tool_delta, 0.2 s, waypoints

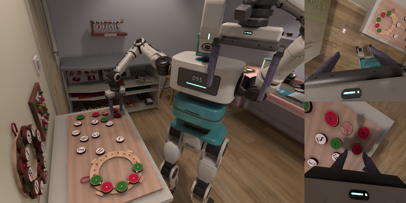R -224 680 1045, 0 100 0, 76 0 65, 61. L 238 209 456, 0 100 0, -82 0 57, 128. Base. Camera 745, 2 49 87, 100 -4 0

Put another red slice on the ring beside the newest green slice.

R507505511500500500500 L500500500 B500500500
